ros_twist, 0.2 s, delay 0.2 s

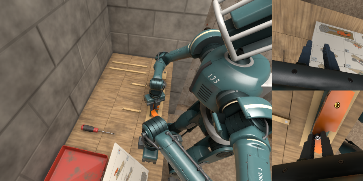R 304 -81 64, -1 0 -100, -93 -38 1, 16. L 350 270 241, 1 0 -100, 15 99 0, 26. Base. Camera 399 502 878, 1 -66 -75, -100 -3 1

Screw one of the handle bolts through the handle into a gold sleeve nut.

right_twist: {linear: {x: 0.000, y: 0.000, z: 0.000}, angular: {x: 0.02, y: -0.03, z: 1.02}}
right_gripper: {position: 0.031}
left_twist: {linear: {x: 0.000, y: 0.000, z: 0.000}, angular: {x: 0.00, y: 0.00, z: 0.00}}
left_gripper: {position: 0.026}
cmd_vel: {linear: {x: 0.000, y: 0.000}, angular: {z: 0.00}}
